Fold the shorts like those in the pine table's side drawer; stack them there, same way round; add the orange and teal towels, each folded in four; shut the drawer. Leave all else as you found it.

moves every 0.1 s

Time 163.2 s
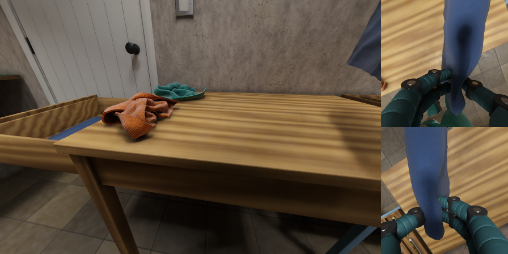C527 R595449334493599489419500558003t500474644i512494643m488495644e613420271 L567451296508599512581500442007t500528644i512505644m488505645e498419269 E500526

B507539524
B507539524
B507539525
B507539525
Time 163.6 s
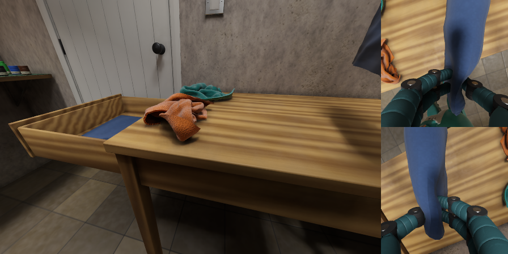C527 R595449334493599489419500558003t500474644i512494643m488495644e613420271 L567451296508599512581500442007t500528644i512505644m488505645e498419269 E500526

B507539524
B507539524
B506538523
B506536522
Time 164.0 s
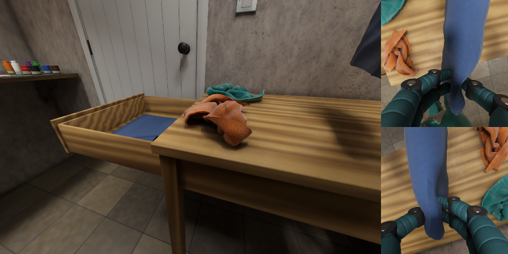C527 R595449334493599489419501558003t500474644i512494643m488495644e613420271 L567451296508599512581500442007t500528644i512505644m488505645e498419269 E500526

B506535521
B506533521
B506531520
B505528518
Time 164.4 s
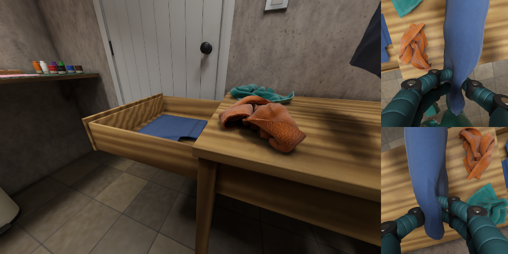C527 R595449334493599489419501558003t500474644i512494643m488495644e613420271 L567450296508599512581500442007t500528644i512505644m488505645e498419269 E500526

B505526516
B504524514
B504521513
B503517511
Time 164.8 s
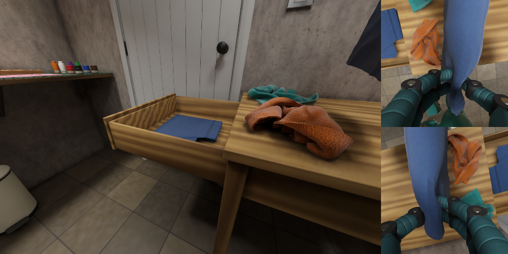C527 R595449334493599489419501558003t500474644i512494643m488495644e612420272 L567450296508599512581500442006t500528644i512505644m488505645e497419269 E500526

B503514509
B502511507
B502508505
B501505503
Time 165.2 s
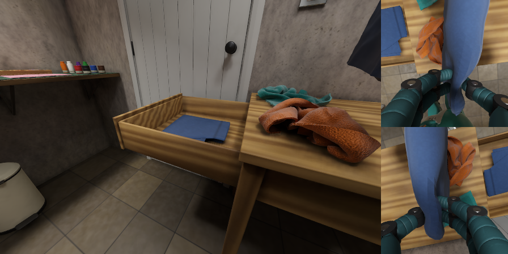C527 R595449334493599489419501558003t500474644i512494643m488495644e611420272 L567450296508599512581500442006t500528644i512505644m488505645e496419269 E500526

B502503502
B509505505
B520511511
B532518519
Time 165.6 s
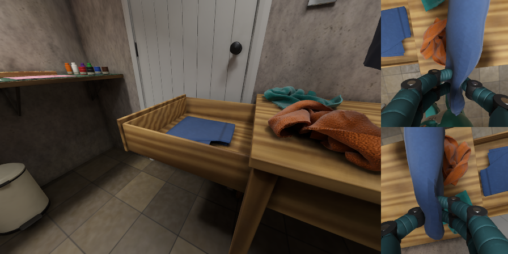C526 R595449334492599490419500558003t500474644i512494643m488495644e612420271 L568451296508599512581501442006t500528644i512505644m488505645e497419268 E500526

B541525525
B548530529
B553532532
B554533533
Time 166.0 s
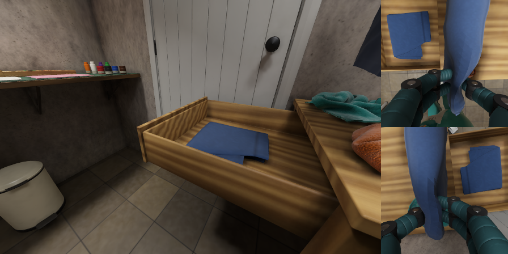C526 R595449334493599489419500558003t500474644i512494643m488495644e613420268 L567450296508599512582500442006t500528644i512505644m488505645e498419266 E500526

B552532532
B547529529
B540524524
B531518519
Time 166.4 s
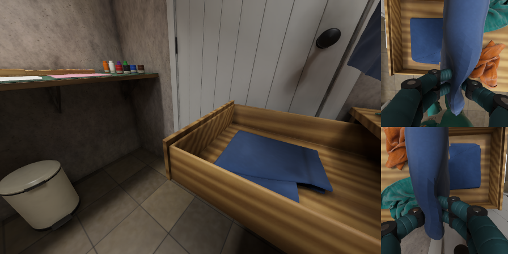C527 R594449334493599489419501558003t500475644i512494643m488495644e612420269 L567450297508599512581500442006t500528644i512505644m488505645e497419267 E500526

B521512512
B509505506
hold
hold
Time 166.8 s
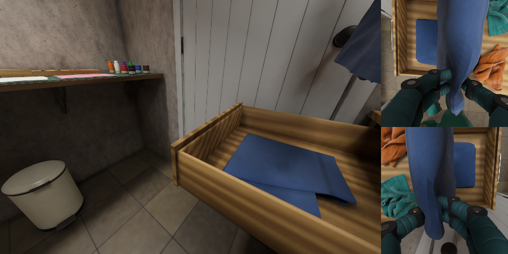C527 R595449334493599489419501558003t500475644i512494643m488495644e611420273 L567450296508599512581500442006t500528644i512505644m488505645e496419269 E500526

hold
hold
hold
hold
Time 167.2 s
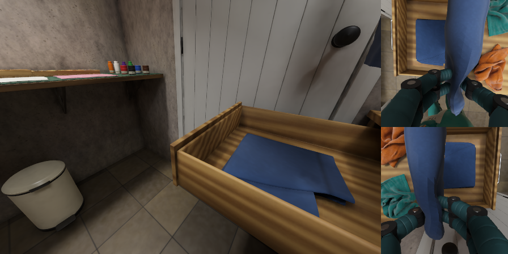C527 R595449334493599489419501558003t500475644i512494643m488495644e611420272 L567451296508599512581500442006t500528644i512505644m488505645e496419269 E500526

hold
hold
L500500500
hold
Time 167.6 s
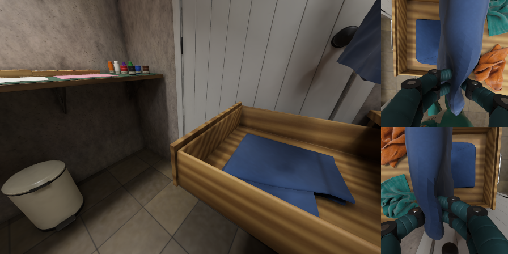C527 R595449334493599489419500558003t500475644i512494643m488495644e611420272 L567451296508599512582500442006t500528644i512505644m488505645e496419269 E500526

E498501
E480508
E452520
E429530
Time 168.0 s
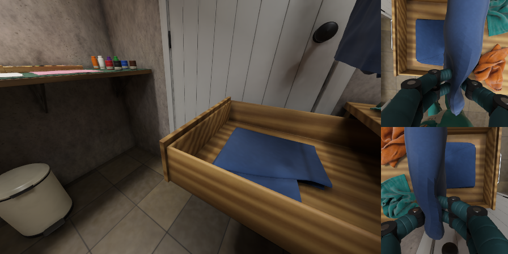C529 R582448344494599488413500549003t500475644i512494643m488495644e605419284 L560450303507599513587500451006t500528644i512505644m488505645e491418268 E494529

E425532
E444524
hold
hold
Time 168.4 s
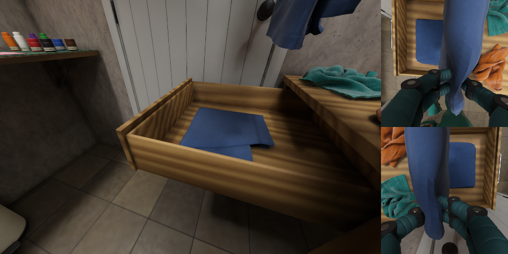C535 R554446360497599487404500528003t500475644i512494643m488495644e590417307 L541448316504599514596500472006t500528644i512505644m488505645e482416266 E480534

hold
hold
hold
hold
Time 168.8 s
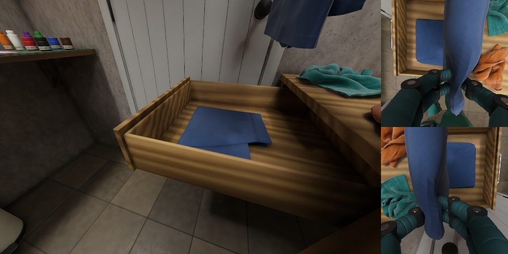C535 R553446360497599487404500527003t500475644i512494643m488495644e589417308 L540447316504599514596500473006t500528644i512505644m488505645e482416266 E480534

hold
hold
hold
hold
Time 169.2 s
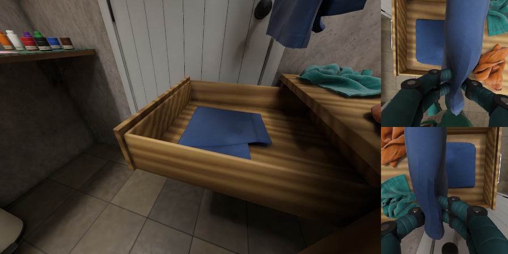C535 R553446360497599487404500527003t500475644i512494643m488495644e589417308 L540447316503599514596500473006t500528644i512505644m488505645e482416266 E480534

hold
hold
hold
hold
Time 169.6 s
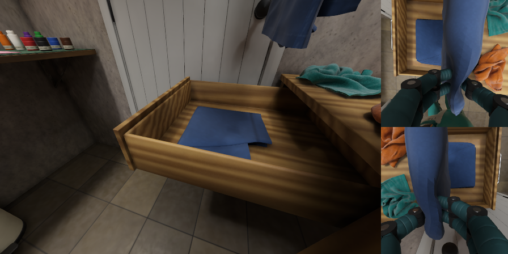C535 R553446360497599487404500527003t500475644i512494643m488495644e589417308 L540447316503599514596500473006t500528644i512505644m488505645e482416266 E480534

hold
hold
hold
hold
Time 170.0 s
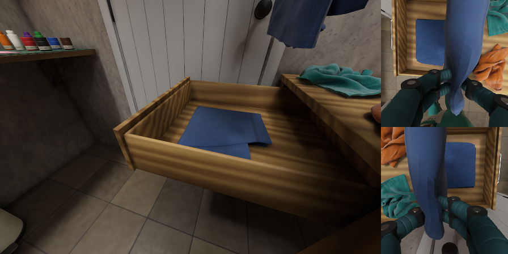C535 R553446360497599487404500527003t500475644i512494643m488495644e589417308 L540447316504599514596500473006t500528644i512505644m488505645e482416266 E480534

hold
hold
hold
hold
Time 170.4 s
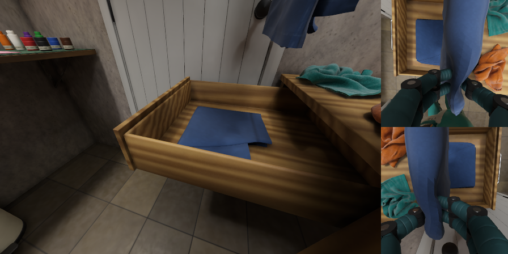C535 R553446360497599487404500527003t500475644i512494643m488495644e589417308 L540447316503599514596500473006t500528644i512505644m488505645e482416266 E480534

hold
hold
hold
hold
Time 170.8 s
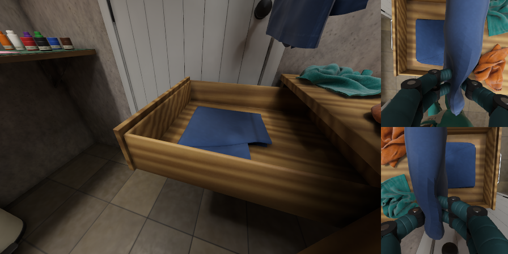C535 R553446360497599487404500527003t500475644i512494643m488495644e589417308 L540447316504599514596500473006t500528644i512505644m488505645e482416266 E480534

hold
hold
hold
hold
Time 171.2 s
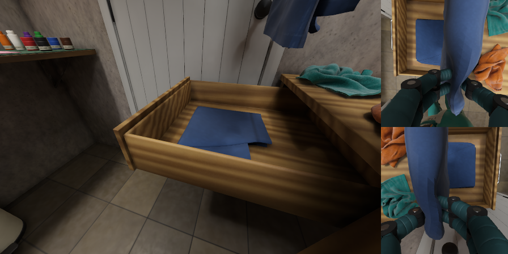C535 R553446360497599487404500527003t500475644i512494643m488495644e589417308 L540447316503599514596500473006t500528644i512505644m488505645e482416266 E480534

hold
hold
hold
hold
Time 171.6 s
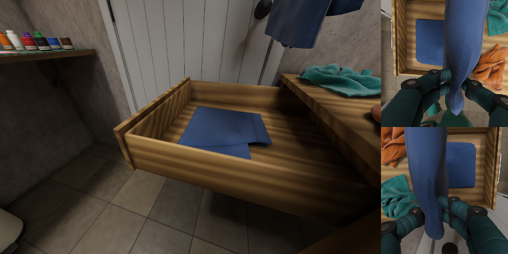C535 R553446360497599487404500527003t500475644i512494643m488495644e589417308 L540447316503599514596500473006t500528644i512505644m488505645e482416266 E480534

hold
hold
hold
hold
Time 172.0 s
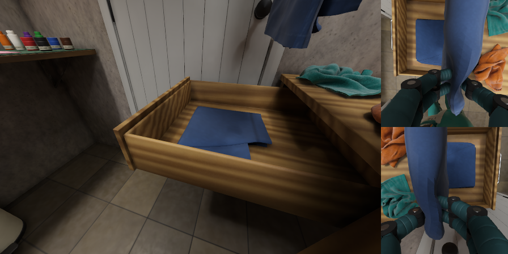C535 R553446360497599487404500527003t500475644i512494643m488495644e589417308 L540447316504599514596500473006t500528644i512505644m488505645e482416266 E480534

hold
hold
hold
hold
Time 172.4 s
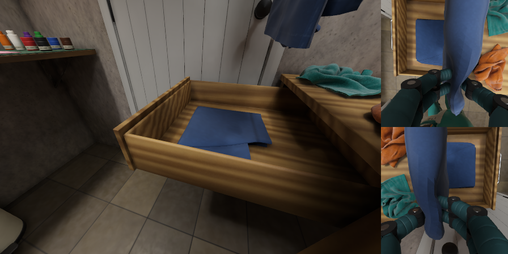C535 R553446360497599487404500527003t500475644i512494643m488495644e589417308 L540447316504599514596500473006t500528644i512505644m488505645e482416266 E480534

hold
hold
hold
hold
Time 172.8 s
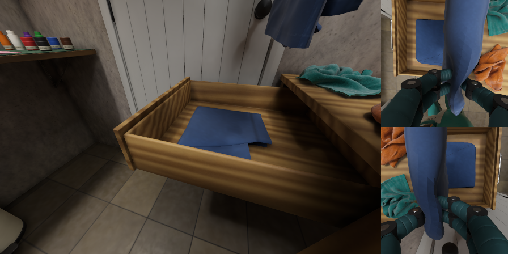C535 R553446360497599487404500527003t500475644i512494643m488495644e589417308 L540447316503599514596500473006t500528644i512505644m488505645e482416266 E480534

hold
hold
R502505499 L502504499
R505511498 L505510498
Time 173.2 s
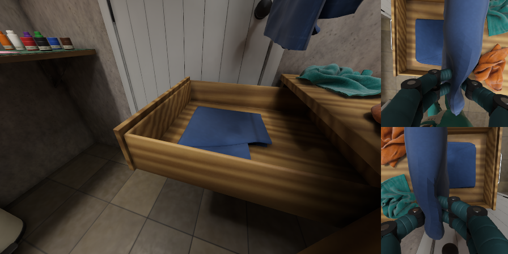C535 R554447360497599487404500527003t500475644i512494643m488495644e590417308 L541449316504599514596500473006t500528644i512505644m488505645e482416266 E480534

R508517498 L508517497
R510521497 L510521497
R510523496 L511523497
R511524496 L511524496
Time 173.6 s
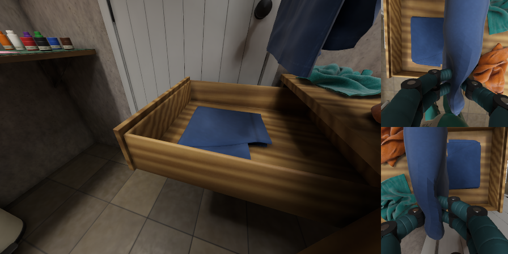C535 R558457359497599487404501527003t500475644i512494643m488495644e596421306 L545458314503599514596500473006t500528644i512505644m488505645e482419268 E480534

R511524497500499501500 L511524496
R510524497 L510523497
R509524497 L509523497
R508524497 L508524497
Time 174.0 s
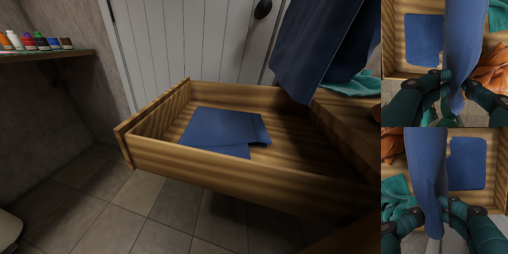C535 R562467358496599487404500526003t500475644i512494643m488495644e603426304 L549468313503599514596500473006t500528644i512505644m488505645e482424270 E480534

R507525498e509505495 L507525498e501508504
R506525498 L505525499e500508504
R504525498 L504526498e500510506
R504526499 L504526498e499511506
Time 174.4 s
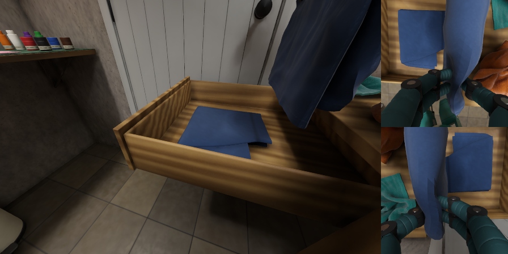C535 R564479357496599487404500526003t500475644i512494643m488495644e607429302 L552480312503599514596500473006t500528644i512505644m488505645e482428272 E480534

R504525499 L505525499e500512505
R504526498 L504526499e500511504
R504526498 L504526499
R504525499 L504524499
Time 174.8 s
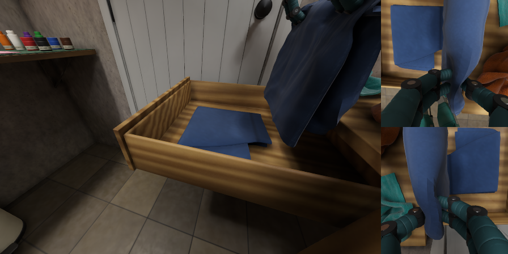C535 R566490357496599487404500526003t500475644i512494643m488495644e609432302 L554491312503599514596500473006t500528644i512505644m488505645e483433274 E480534

R503520499 L503520499
R502514499 L502514499
R501507499 L501507499
hold
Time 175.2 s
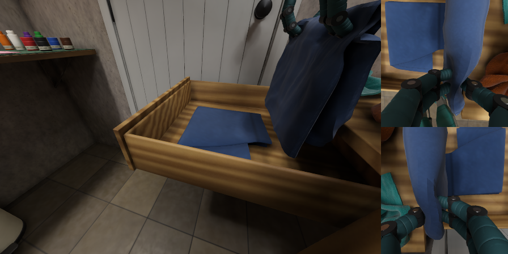C535 R567495356496599487404500526003t500475644i512494643m488495644e610434301 L555496311503599514596500473006t500528644i512505644m488505645e483436275 E480534

hold
hold
hold
E490500
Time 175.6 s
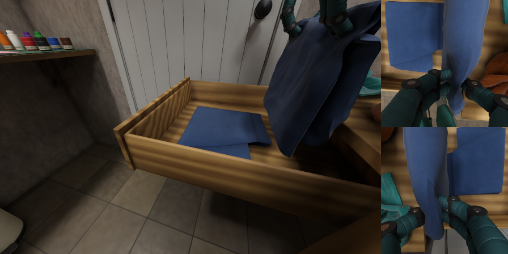C535 R567495356496599487404500526003t500475644i512494643m488495644e610434301 L554496311503599514596500473006t500528644i512505644m488505645e483436275 E480534

E466500
E439500
E424500
E433500
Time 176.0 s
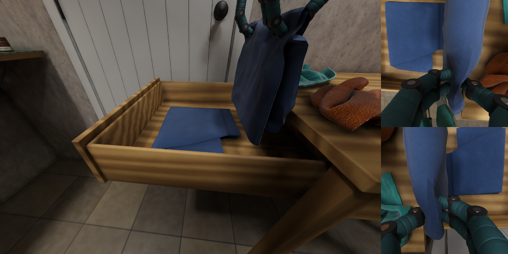C535 R534495369499599487400500503003t500475644i512494643m488495644e590434326 L533496322500599514600500497006t500528644i512505644m488505645e473436270 E466534

E457500
hold
hold
hold
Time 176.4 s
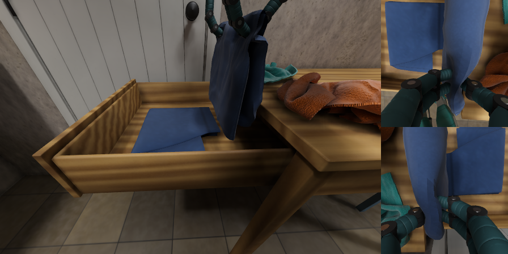C535 R519495371501599487400500492003t500475644i512494643m488495644e579434334 L523496325499599514600500508006t500528644i512505644m488505645e468436266 E460534

hold
hold
hold
hold
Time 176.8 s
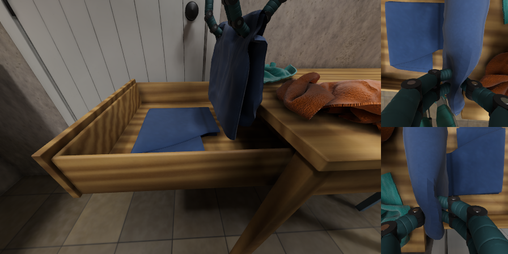C535 R519495371501599487400500492003t500475644i512494643m488495644e579434335 L523496325499599514600500508006t500528644i512505644m488505645e468436266 E460534

hold
hold
hold
hold
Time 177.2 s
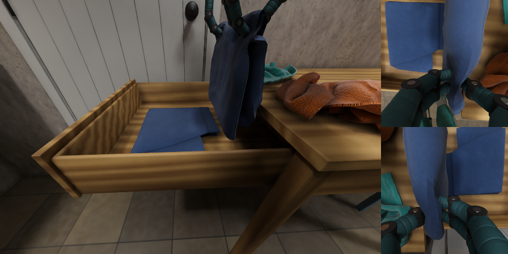C535 R519495371501599487400500492003t500475644i512494643m488495644e579434335 L523496325499599514600500508006t500528644i512505644m488505645e468436266 E460534

hold
hold
hold
R499504500 L499504500
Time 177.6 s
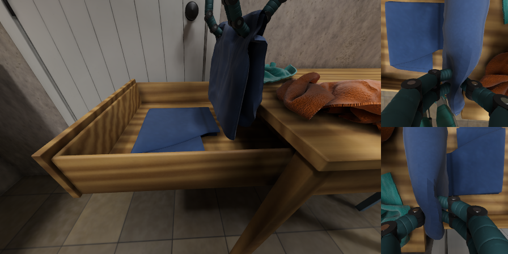C535 R519495371501599487400500492003t500475644i512494643m488495644e579434335 L523496325499599514600500508006t500528644i512505644m488505645e468436266 E460534

R498509500 L498508500
R497514500 L496513500
R495516500 L494516500
R492517499 L492517500
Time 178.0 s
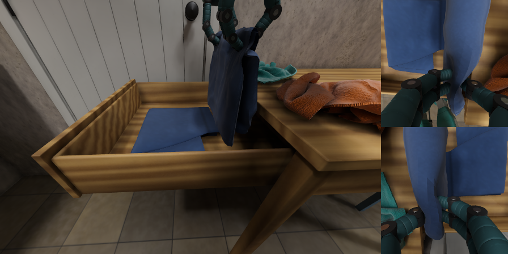C535 R517502371501599487400500492003t500475644i512494643m488495644e578435336 L521503325499599514600500508006t500528644i512505644m488505645e466439267 E460534

R489516499 L489516499
R487515499 L487515499
R486514499 L486514499e485502501
R485513499 L486514499e486502501
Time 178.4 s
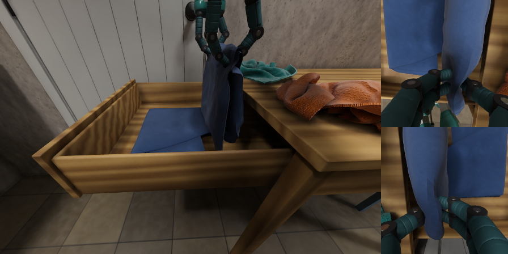C535 R512508371501599487400500492003t500475644i512494643m488495644e573436338 L516509324498599514600500508006t500528644i512505644m488505645e460442268 E460534

R485513499 L485513499e485503501
R485514499 L485513499e485504501
R485513500e484500505 L485513499
R485512499 L485513499
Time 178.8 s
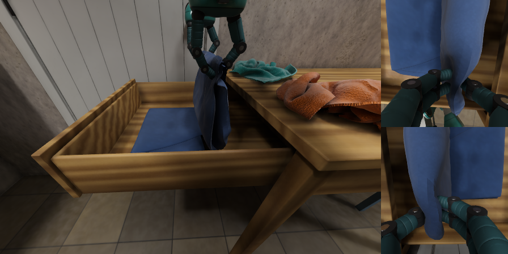C535 R505514371501599487400500492003t500475644i512494643m488495644e567436340 L509515324498599514600500508006t500528644i512505644m488505645e454443268 E460534

R484512499 L484512499
R485514499 L484513499
R485513500 L485513500
R485512499 L485513499
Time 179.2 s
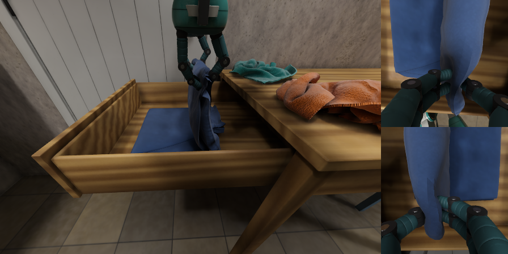C535 R498520370501599487400500492003t500475644i512494643m488495644e560438342 L502521324499599514600500508006t500528644i512505644m488505645e448445268 E460534

R485512499 L485512499
R485512499 L484512499
R484513499 L484513499
R484513499 L485512499
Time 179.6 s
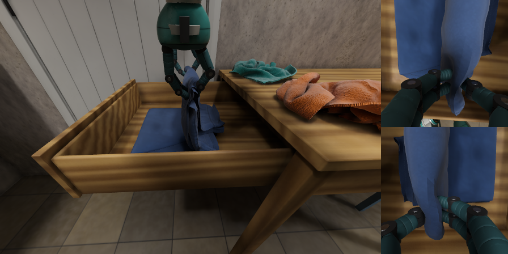C535 R492525370501599487400500492003t500475644i512494643m488495644e554440344 L496526323499599514600500508006t500528644i512505644m488505645e442448268 E460534

R485513499 L485513499
R485512499 L484512499
R484512499 L484512499
R484513499e480505501 L484512500
